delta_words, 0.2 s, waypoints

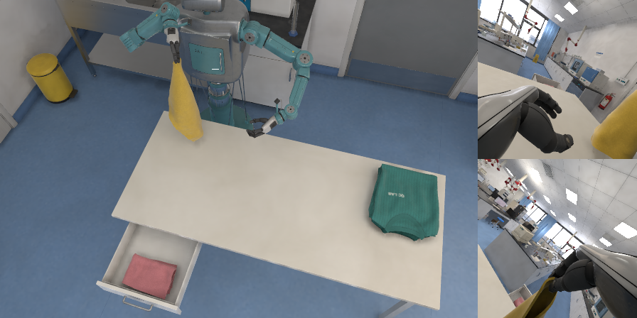R -312 1270 1296, 5 82 -57, 7 -58 -82, 0, tips 11 40 126, 21 52 126, 10 54 127. L 10 1677 1218, -91 34 25, 26 0 97, 45, tips 15 -17 124, 21 -77 125, 4 -77 125. Base. Camera 2678, -3 85 52, 100 3 0

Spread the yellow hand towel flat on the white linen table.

R right 0 tipaway 0t508543479i497474486m495484491 L right 0 open 1t500500500i500500500 B500501500
